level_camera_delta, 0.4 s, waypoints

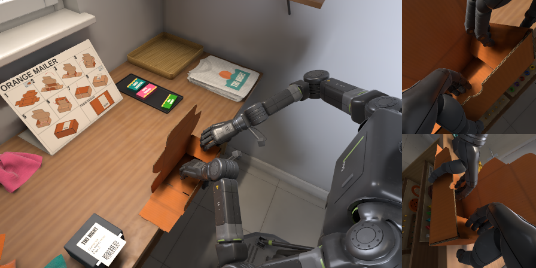R 123 792 679, -35 92 18, -82 -21 -53, 46, tips 15 16 124, 21 76 125, 4 77 124, -12 74 122, -28 75 109. L 68 839 550, -2 100 2, 72 3 -69, 65, tips 15 -7 124, 21 -87 126, 4 -86 125, -12 -87 122, -26 -83 111. Base. Camera 856, 8 73 68, 99 -10 0

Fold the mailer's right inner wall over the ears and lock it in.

R492508507488474490499t500500500i500499500m500499501r500499500l500500500 L502509498497500497502t500499500i500501499m500495502r500500500l499496499 B500500500
